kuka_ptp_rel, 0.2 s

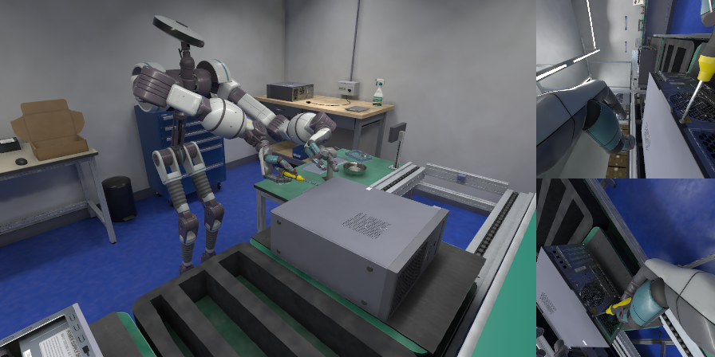R joints 121 25 -123 107 37 -66 -96, 815 -31 1011, 97 20 -13, -5 -34 -94, 7, tips 23 38 153, 25 75 155, 9 56 79. L joints 79 13 -37 64 -96 40 81, 1012 -58 1110, 83 -30 -48, 15 93 -32, 24, tips 21 -27 153, 22 -89 155, 9 -54 93. Torso joints 495. Base. Camera 1519 -888 1496, -63 66 -41, 72 69 -1

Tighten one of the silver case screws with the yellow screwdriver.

R: PTP_REL {A1 -6.38, A2 9.19, A3 7.20, A4 2.53, A5 -9.91, A6 12.92, A7 12.01}
R: GRIP(0.0)
L: PTP_REL {A1 0.12, A2 -0.17, A3 -0.19, A4 -0.09, A5 -0.27, A6 -0.09, A7 0.21}
L: GRIP(23.7)
